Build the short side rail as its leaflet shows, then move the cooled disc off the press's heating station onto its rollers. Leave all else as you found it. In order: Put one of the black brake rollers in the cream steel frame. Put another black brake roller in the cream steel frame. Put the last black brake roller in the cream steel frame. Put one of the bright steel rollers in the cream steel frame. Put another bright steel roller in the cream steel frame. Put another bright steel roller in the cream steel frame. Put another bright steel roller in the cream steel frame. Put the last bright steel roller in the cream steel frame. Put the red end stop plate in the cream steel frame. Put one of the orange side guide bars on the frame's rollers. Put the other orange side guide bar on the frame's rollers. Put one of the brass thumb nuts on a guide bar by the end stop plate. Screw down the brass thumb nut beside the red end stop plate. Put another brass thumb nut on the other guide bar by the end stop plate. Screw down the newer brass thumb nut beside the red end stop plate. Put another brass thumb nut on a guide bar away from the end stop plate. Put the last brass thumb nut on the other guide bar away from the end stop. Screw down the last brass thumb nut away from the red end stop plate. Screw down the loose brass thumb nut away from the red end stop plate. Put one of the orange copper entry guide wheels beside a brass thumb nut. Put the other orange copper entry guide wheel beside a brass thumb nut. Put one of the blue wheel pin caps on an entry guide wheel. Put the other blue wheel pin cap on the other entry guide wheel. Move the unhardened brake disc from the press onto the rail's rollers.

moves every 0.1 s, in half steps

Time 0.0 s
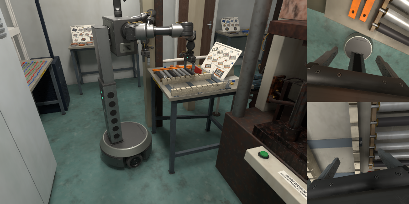C529 R576646659500600500456500590110e557553606 L478646713500600500544500410110e493542761

hold
B496500500
B484500500
B469500500
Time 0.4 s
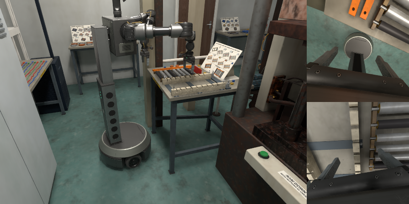C529 R573647657499600500456500590110e554553605 L475646711499600500544500410110e490542760

B457500500
B449500500
B444500500
B445500500
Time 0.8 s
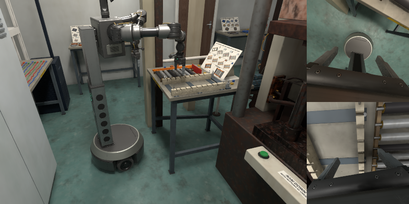C529 R550645646500600500456500590110e535553595 L453645700500600500544500410110e471542750

B452500500
B462500500
B476500500
B492500502
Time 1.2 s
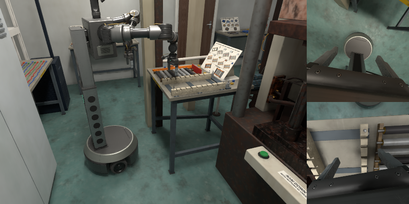C529 R538645640500600500456500590110e519553588 L440645694501600500544500410110e456542743

B506500510
B520500524
R507504507 B533501540
R504504509 B543502553
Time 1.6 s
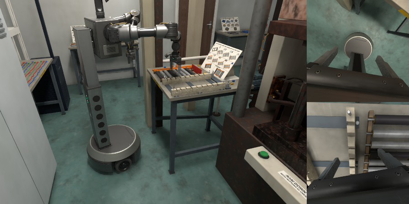C529 R547646659500600501448500586110e530553601 L445645704500600500552500414110e455542751

L502502509 B549503561
R500500506 B554503567
B556503568
B553503565
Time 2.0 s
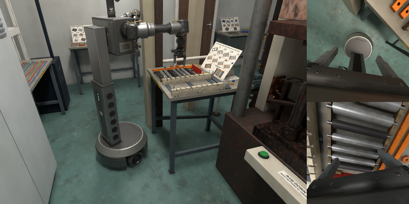C529 R561646706500600500432500574110e554553644 L452646729500600500568500427110e452542776

B548503560
B539502548
B529501534
B517501520
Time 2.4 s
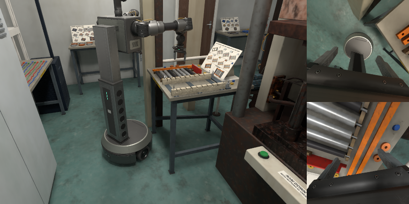C529 R564646738500600499423500564110e568553680 L453646747500600499577500436110e446542795

R497496491
R498496489
hold
L500500500
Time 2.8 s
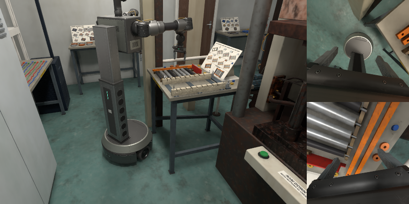C529 R564645737500600500423500563110e569553682 L453645745500600500577500437110e446542796

hold
hold
hold
hold
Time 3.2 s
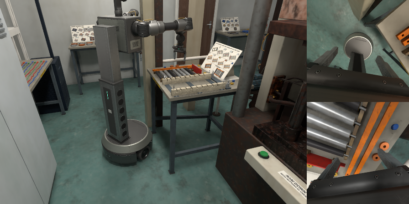C529 R564646738500600500423500563110e569553682 L453646746500600500577500437110e446542796

R497500483500472500460 L472530520500488500500
R496502471500446500460 L444562544500476500500
R494502467500432500460 L426578559500472500500
R491500467500432500500 L427578557500472500500e416594567
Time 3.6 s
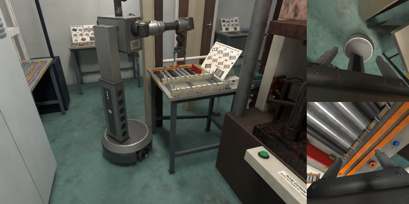C529 R563646732500600500405500531087e570552678 L442658755500600500586500450110e438553804

R491500463500432500460 L429576551500470500500e389612567
R493500461500432500460 L427578547500470500500e371614558
R495500461500432500466 L425580543501470498500e360608546
R493500464500432500500 L425580539501470498500e362592529
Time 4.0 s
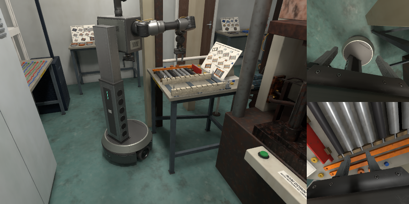C529 R562646724500600500402500482037e572550672 L427674764500600499595500469110e412575816

R494502462500432500500 L422584537500468500500e363580513
R493502464500432500500 L424584530500466500500
R494502462500432500500e503486478 L425582524501466498500
R494500462500432500500e504486473 L424584519501466498500
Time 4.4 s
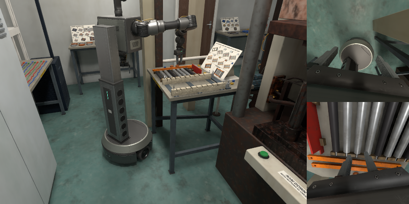C529 R561647717500600500422500438036e573548666 L411692770500600500600500493110e385590817

R494500462500432500500e502490475 L421586514500466500500
R493502464499432502500 L421586507500466500500
R495500465500432500500 L422586501501466498500
R494502462500432500500 L424586494501466498500e435536471
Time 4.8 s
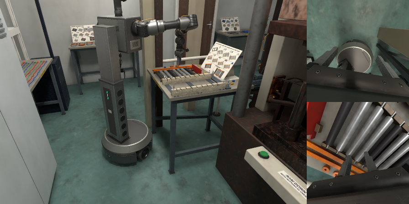C529 R560647709500600500460500408036e574546660 L394710771499600500598501518110e364599812

R494502462500432500500e504506466 L425584486501464498500e460536473
R494502462500432500500e505514465 L427584479501464498500e468540469
R496502463500432500500 L427584472498466499500
R494502462500432500500 L426582467498466499500
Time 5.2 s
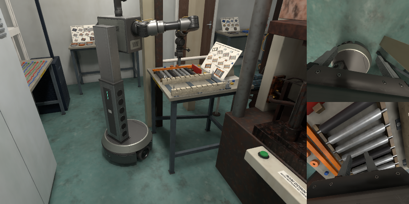C529 R559647702500600500509500400036e575548652 L379728766499600500591501542110e357608805

R493502464500432500500 L428580461501466498500
R493502464498432499500 L429580455501466498500
R494500462500432500500 L431578448500468500500
R494500462500432500500 L433576445500468500500
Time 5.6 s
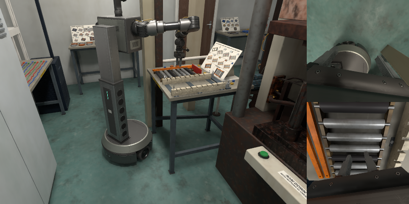C529 R557647694500600500555500416036e575548645 L364745756499600500578500562110e351620793

R494502462500432500500 L435574439500468500500
R493502464500432500500e497514464 L436570437501470498500
R493502464500432500500 L437570433501470498500
R496502463500432500500 L437570429500470500500
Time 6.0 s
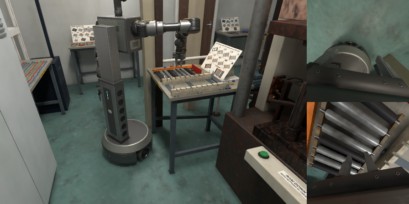C529 R556648686500600500588500452036e575550637 L351760743500600500562500578110e348632775

R496502463500432500500 L440568428500470500500
R494502462500432500500 L444562433500472500500
R493502464500432500500 L464538456500482500500
R493500464500432500500 L487514484
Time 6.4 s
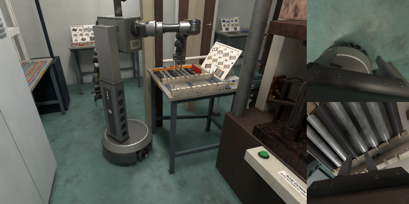C529 R555648679500600501600500500036e574552629 L341771731500600500549500587110e347642753

R495500465500432500500e491500467
R495502468500438500500
R496502481500460500500
R498500492
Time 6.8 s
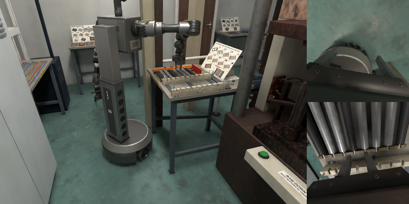C529 R554648673500600501593500535036e572552622 L342771731500600500549500587110e347642752

hold
hold
hold
hold
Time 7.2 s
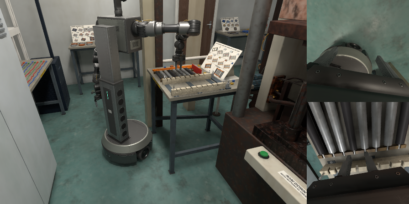C529 R554648673500600500594500535036e572552622 L342771731500600500549500587110e347642752

L500498500
R500490500e501490503 L500490500e502492501
R500476500e501474503 L500476500e502476501
R500460500e500460500 L500460500e499462502
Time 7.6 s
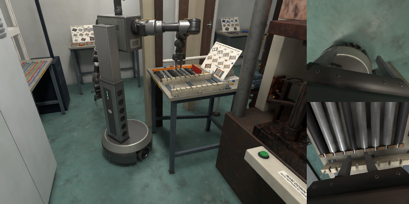C529 R554645673500600500594500535036e572550622 L342767731500600500549500587110e347639753

R500448500e498454499 L500448500e495452511
R498446499e499454497 L500446500e495450511
R498450499e500454500 L499450502e497452508
R500456500e501456503 L500456500e500456500
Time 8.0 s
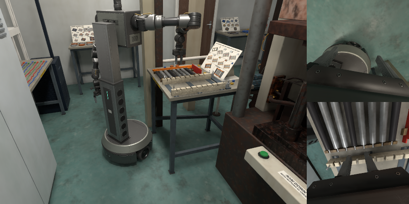C529 R554634673500600500594500535036e572540621 L342757732500600500549500587110e346629755

R500460500e501458503 L500460500e499458497
R500462500e501460503 L499462497e503460492
R500472500e502464504 L498472499e508468481
hold
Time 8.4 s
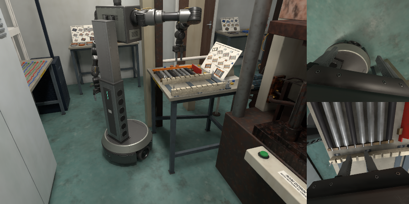C529 R554627673500600500594500535036e572532622 L341750731500600500549500587110e347621753

hold
R500500500
hold
hold
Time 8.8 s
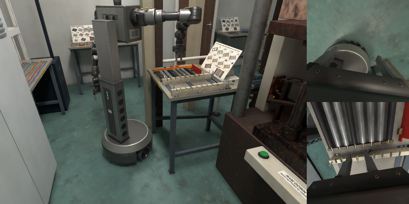C529 R554628673500600500594500535036e572531622 L342750731500600500549500587110e347621752

R458514512500502500500
R417530523500504500500
R394538532500504500500
R393536534500506500500
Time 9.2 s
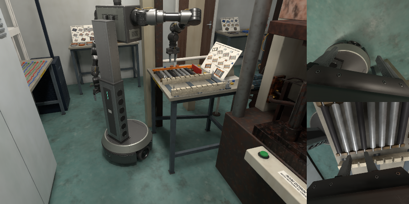C529 R538634678500600500595500533036e575535636 L342750731500600500549500587110e347621753

R394536532500506500500e503540649
R396538529499506502500e487546662
R399544528499506502500e470560661 Le500500500
R407552526500506500500e457576645
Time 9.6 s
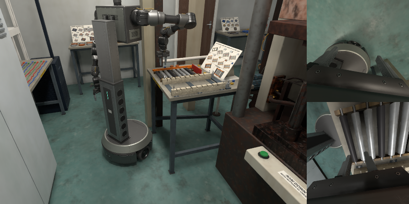C529 R517642684500600500596500529036e572545668 L342750731500600500549500587110e347621753

R437566518
R468574508e479590505
R491552499e495564472
R501522496
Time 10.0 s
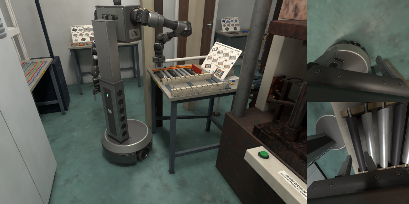C529 R510654685500600500596500528036e567561677 L342750731500600500549500587110e348621753

hold
hold
hold
hold
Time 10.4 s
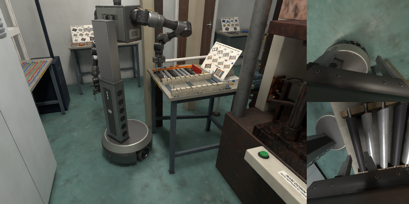C529 R510654685500600500596500528036e567562676 L341750731500600500549500587110e348621752

R501522498502502501500
R503546499
R504562498
R501562498
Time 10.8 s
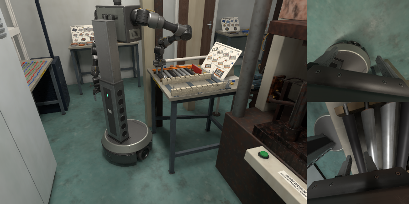C529 R511664685500600500596500527036e566568671 L342750731500600500549500587110e347621752

R500546500
R499526502
R500510500
hold
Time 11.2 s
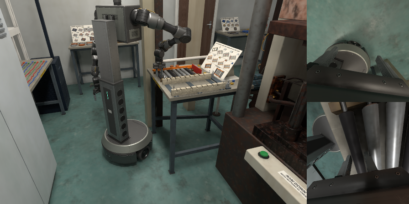C529 R511669685500600500596500527036e565573668 L342750731500600500549500587110e347621752

hold
R500500500500500500485
hold
hold
hold
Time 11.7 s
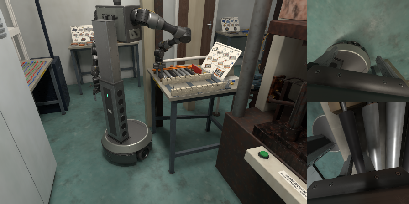C529 R511669685500600500596500527029e565573668 L342750731500600500549500587110e348621753

hold
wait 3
R500462500
R502426497e515446527
R516414484
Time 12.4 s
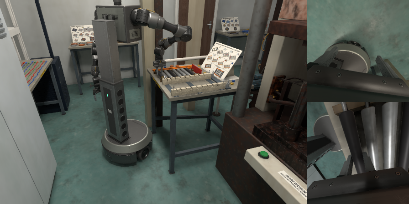C529 R511662685500600501596500527029e566568670 L342750731500600500549500587110e348621752

R532426464
R550454437
R563480417
R567496408
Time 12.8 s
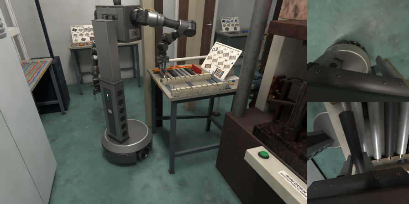C529 R520652674500600500596500527029e573557651 L342750731500600500549500587110e348621752

R564498406
R555498404500502500500
R547498402
R542496398
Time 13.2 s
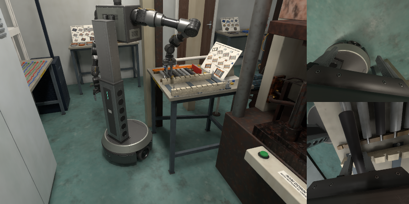C529 R533652654500600500596500526029e568550614 L342750731500600500549500587110e348621752

R537498392
R531498390
R525498389
R518496391
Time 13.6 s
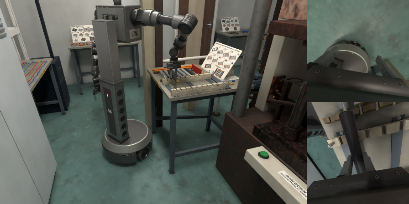C529 R540652632499600500597500526029e555540587 L342750731500600500549500587110e348621752

R515496396
R508496435
R502498475
hold
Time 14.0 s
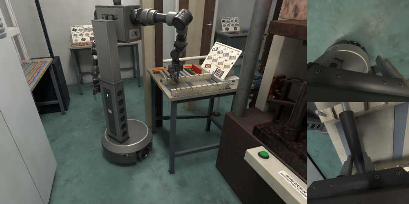C529 R542652617500600500597500526029e546533577 L341750731500600500549500587110e348621752

hold
hold
hold
hold
